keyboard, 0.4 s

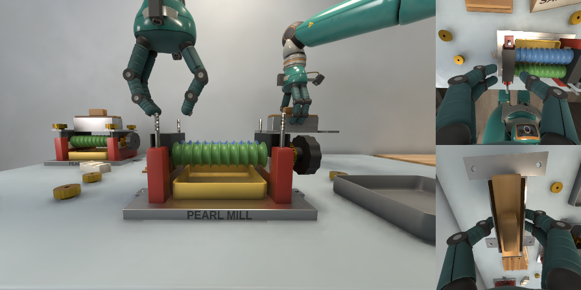R 221 -30 442, -1 100 -1, -1 -2 -100, 41, tips 0 -28 144, 12 30 146, -12 30 146. L -77 -39 237, 1 100 0, 100 -1 -2, 37, tips 0 28 146, 12 -26 146, -12 -26 147. Base. Head 1 6. Camera 106, 0 10 99, 100 0 0

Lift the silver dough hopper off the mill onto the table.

R> d5 f74 w3 x15
